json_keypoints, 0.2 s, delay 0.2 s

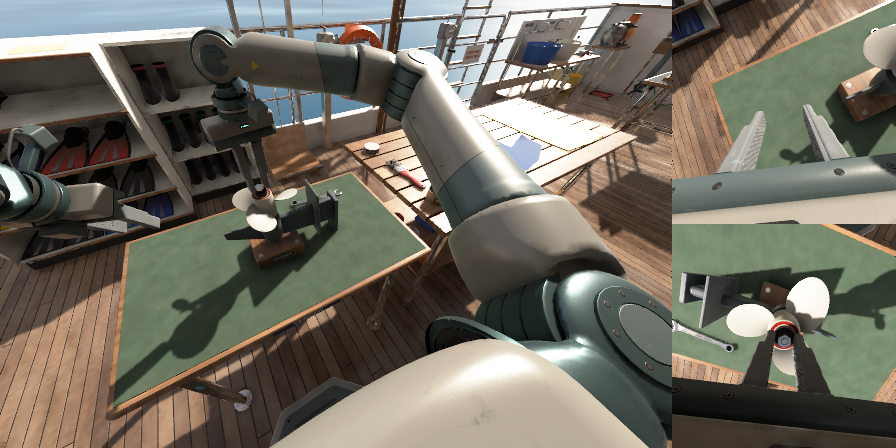R 610 -95 261, -1 0 -100, -16 99 0, 26. L 613 168 251, 50 -17 -85, -32 -95 0, 54. Base. Camera 125 -39 602, 59 -34 -73, -50 -87 0
{"right": {"points": [611.0, -95.9, 380.8, 613.7, -118.1, 260.7, 606.3, -72.8, 260.9]}, "left": {"points": [552.2, 188.6, 352.6, 600.8, 132.5, 251.2, 624.6, 202.6, 250.9]}, "base": [0.0, 0.0, 0.000]}

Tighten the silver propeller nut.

{"right": {"points": [610.8, -96.7, 380.9, 608.8, -110.8, 260.8, 611.1, -81.0, 261.0]}, "left": {"points": [552.2, 188.3, 352.7, 600.8, 132.4, 251.2, 624.6, 202.5, 251.0]}, "base": [-0.1, 0.2, 0.000]}
